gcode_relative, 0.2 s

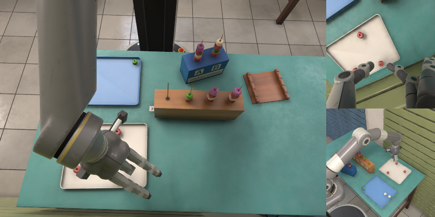R 748 47 934, 1 5 -100, 36 93 5, 33, tips 0 -30 176, 30 119 162, 0 27 178, -30 124 157. Base. Camera 797 184 1512, -36 -5 -93, -17 98 1

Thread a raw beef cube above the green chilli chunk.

G91 G1 X20.6 Y-37.6 Z-17.4 A-0.1 B0.0 C4.7 S33.4
